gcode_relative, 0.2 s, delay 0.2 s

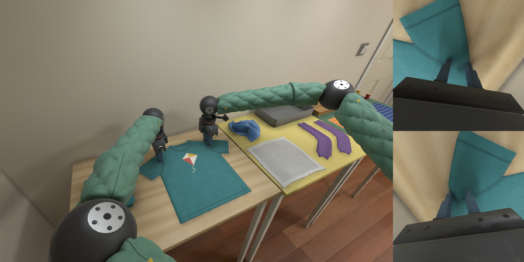R 898 -167 854, 0 0 -100, -97 26 0, 31. L 963 79 854, 0 0 -100, 97 -26 0, 35. Base. Camera 384 352 1464, 61 -52 -60, -65 -76 1

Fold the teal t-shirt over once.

T1 G91 G1 X-3.1 Y0.9 Z-0.1 A0.0 B0.0 C0.0 S14.8
T2 G91 G1 X-2.9 Y1.4 Z-0.1 A-0.2 B-0.3 C0.0 S14.6
